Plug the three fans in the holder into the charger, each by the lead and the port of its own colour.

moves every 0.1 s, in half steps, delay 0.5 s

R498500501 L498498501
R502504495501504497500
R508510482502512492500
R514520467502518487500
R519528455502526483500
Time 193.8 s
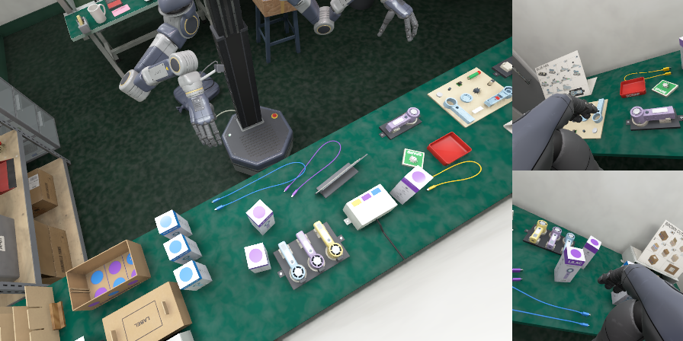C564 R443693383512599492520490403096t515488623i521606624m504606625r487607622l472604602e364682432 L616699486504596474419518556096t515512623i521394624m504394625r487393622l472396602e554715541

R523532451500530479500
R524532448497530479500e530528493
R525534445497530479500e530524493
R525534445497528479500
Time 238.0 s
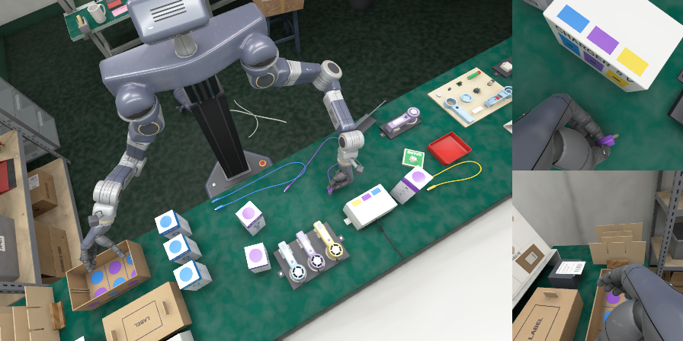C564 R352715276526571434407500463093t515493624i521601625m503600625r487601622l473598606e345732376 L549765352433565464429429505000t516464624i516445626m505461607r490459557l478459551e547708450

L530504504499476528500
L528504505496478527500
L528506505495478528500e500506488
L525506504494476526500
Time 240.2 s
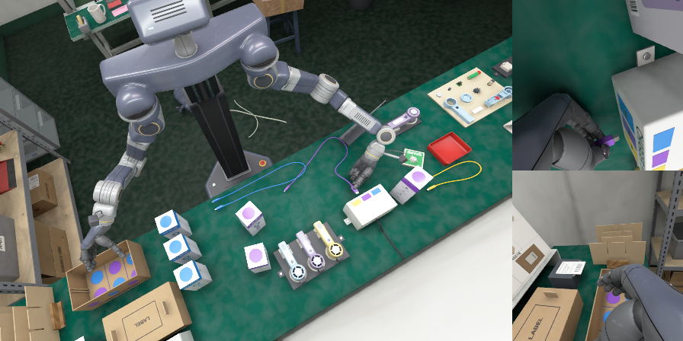C564 R352715277526571434407500463093t515493624i521601625m503600625r487601622l473598606e345732376 L571767352437510423493401493000t516464624i516445626m505461607r490459557l478459551e544716441

hold
hold
L501500497501498497500
L502500495
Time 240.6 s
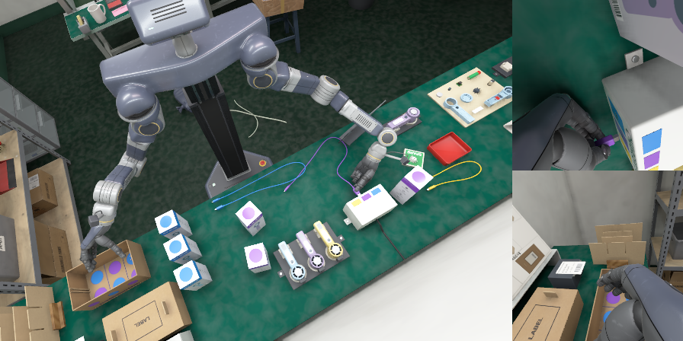C564 R352715276526571434407500463093t515493624i521601625m503600625r487601622l473598606e345732376 L573767349436510424490401495000t516464624i516445626m505461607r490459557l478459551e545716438

L503498494
L503498494
L504498491m500498504
L505498488m500498505
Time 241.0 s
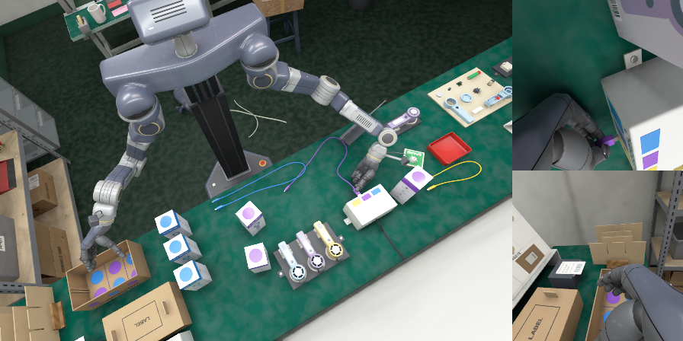C564 R352715277526571434407500463093t515493624i521601625m503600625r487601622l473598606e345732376 L573767349436510424490401495000t516464624i516445626m505461607r490459557l478459551e545716438

L505498488m499497505
L508496485m499496506
Lm499495506
Lt505482493m501494507
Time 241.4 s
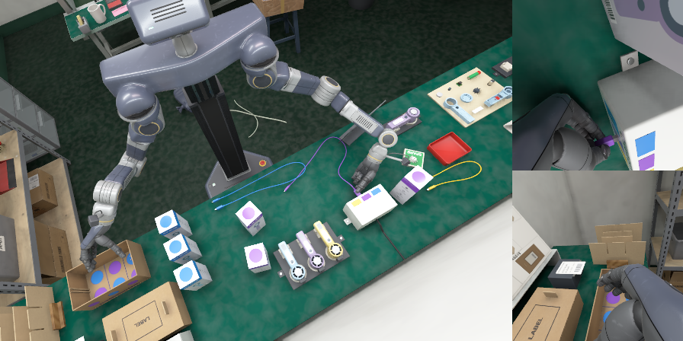C564 R352715277526571434407500463093t515493624i521601625m503600625r487601622l473598606e345732376 L573767348437511423489401495000t516464624i516445626m505461607r490459557l478459551e545716437

hold
hold
hold
R500500500
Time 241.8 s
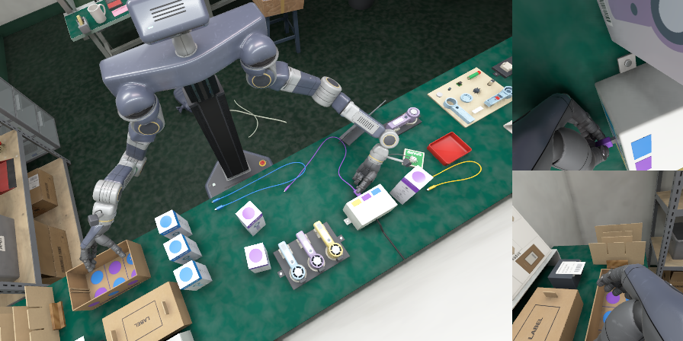C564 R352715277526571434407500463093t515493624i521601625m503600625r487601622l473598606e345732376 L574767347436511424489401494000t513464624i517446626m504461608r490459557l478459551e546715435

hold
hold
hold
L502498492
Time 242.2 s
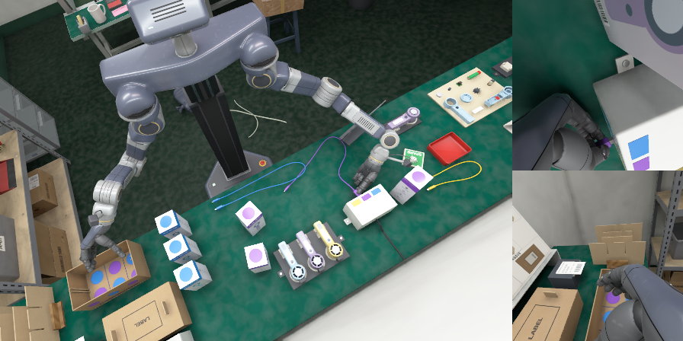C564 R352715277526571434407500463093t515493624i521601625m503600625r487601622l473598606e345732376 L574767347436511424489401494000t515464624i516446626m505461609r490459557l478459551e546715435

L504498491
L506498490
L508496489
hold
hold
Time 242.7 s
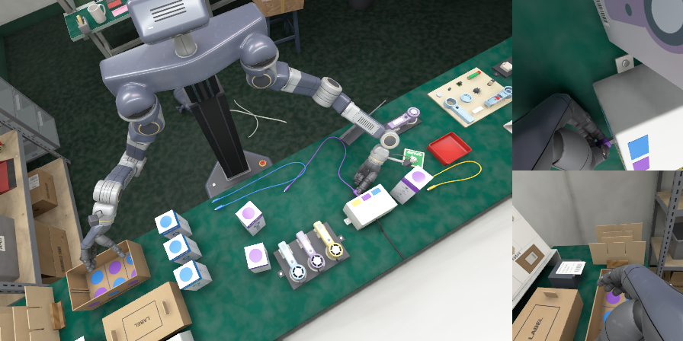C564 R352715277526571434407500463093t515493624i521601625m503600625r487601622l473598606e345732376 L574767347436511424489401494000t515464624i516446626m505461610r490459557l478459551e546715435

L503496494
hold
hold
L505496493501498502500
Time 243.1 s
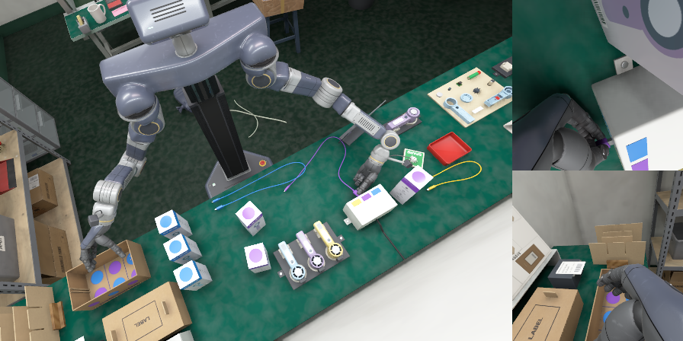C564 R352715277526571434407500463093t515493624i521601625m503600625r487601622l473598606e345732376 L575767346436511424489401494000t515463624i516445626m505460610r490459557l478459551e546715433

L505494493505498502500
L507492492506498503500
L507494492506500503500
L508494493506498503500
L508494493506498503500
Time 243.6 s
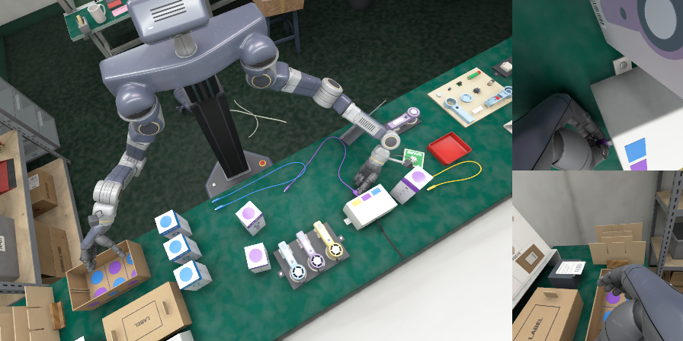C564 R352715277526571434407500463093t515493624i521601625m503600625r487601622l473598606e345732376 L575767346436511424489401494000t515463624i516445626m505460611r490459557l478459551e546715433

hold
hold
L503496494500498500500
hold
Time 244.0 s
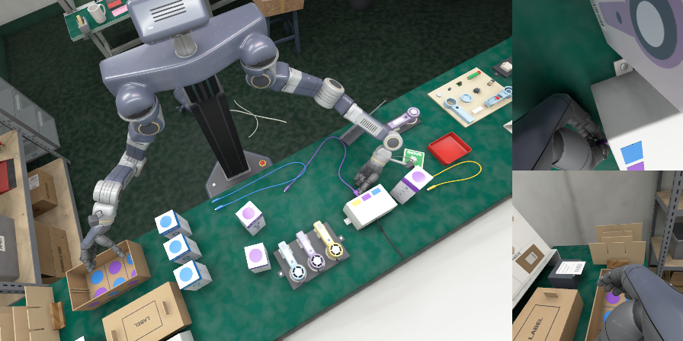C564 R352715277526571434407500463093t515493624i521601625m503600625r487601622l473598606e345732376 L575767346436513425492401490000t515463624i516445626m505460611r490459557l478459551e548713431

hold
hold
hold
L505496493
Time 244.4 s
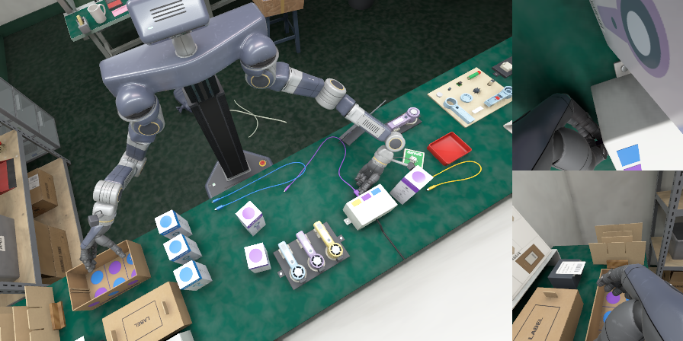C564 R352715277526571434407500463093t515493624i521601625m503600625r487601622l473598606e345732376 L576767345436515425494401486000t515463624i516445626m505460611r490459557l478459551e549712429

L507496492
L507496492
hold
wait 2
L501498497t502492497i502509497m500500499
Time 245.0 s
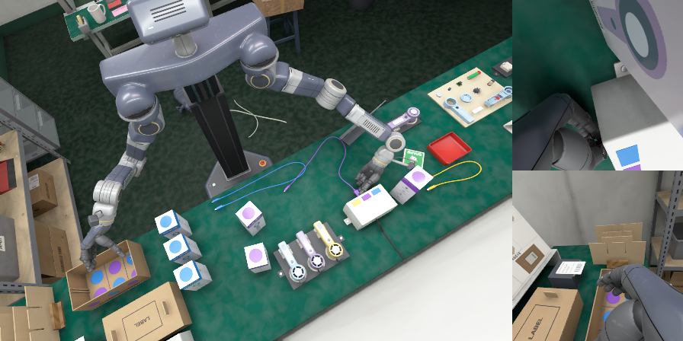C564 R352715277526571434407500463093t515493624i521601625m503600625r487601622l473598606e345732376 L576766345436515425494401486000t515463624i516445626m505460611r490459557l478459551e549711429

L498500501500500500500t499500500i500501500m500499500
L499498503t500502500i500499500m500500501
L500496500t500503500i499497500m500500501
L498496501t500504500i500497499
L499496503t500508500i499491499m500502490r500501502l500501502
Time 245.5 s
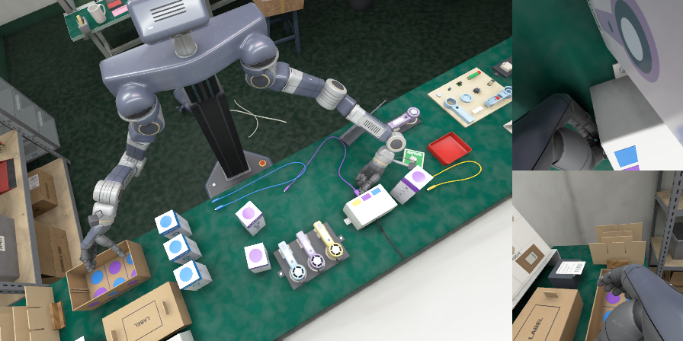C564 R352715277526571434407500463093t515493624i521601625m503601625r487601622l473598606e345732376 L576766345436515425494401486000t515463624i516444626m505460611r490459557l478459551e549711428

L507496510t499510501i498490499m500502477r500502503l501502503
L517494518t499509501m500501475r500501506l500501505
L522490527t500503500i499497500m501498480r500500504l500501503e510482501
L522486531t500499500i501500500m500497488r500501503l500500502
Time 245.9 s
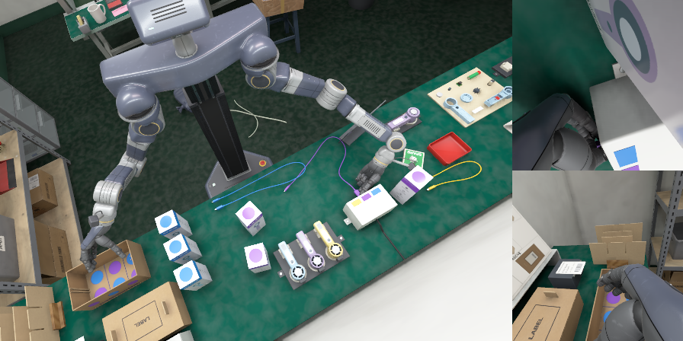C564 R352715276526571434407500464093t515493624i521601625m503600625r487601622l473598606e345732376 L576766345435515425494401486000t516465624i516442626m505460611r490459557l478459551e549711429

L514474529m500497490r500500502l500500502
L503462521t500498500r500500502
L499458514r500500502
L498466508i499500500m500499499r500500502l501500502
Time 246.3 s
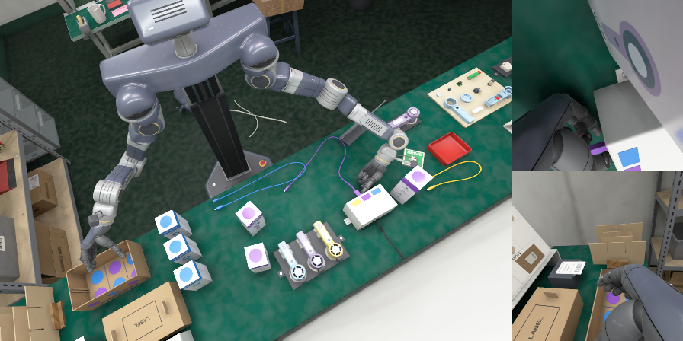C564 R352715277526571434407500464093t515493624i521601625m503600625r487601622l473598606e345732376 L579765348435515425494401486012t515475624i515433625m505461587r490460561l478461555e549710429

L497480504m501499499
L498492501500500500500r500499501
L498498501l500500501
hold
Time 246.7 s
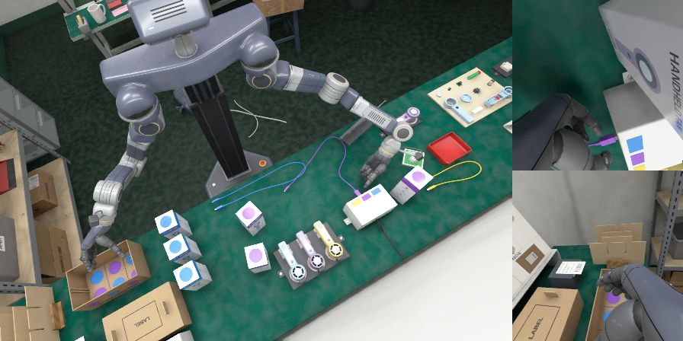C564 R352715277526571434407500463093t515493624i521601625m503600625r487601622l473598606e345732376 L582759353436515425494401486012t515473624i516434625m505457575r490460564l478461557e551708433

hold
L494498501505500493500
L492496502509500484500
L490494503512500475500
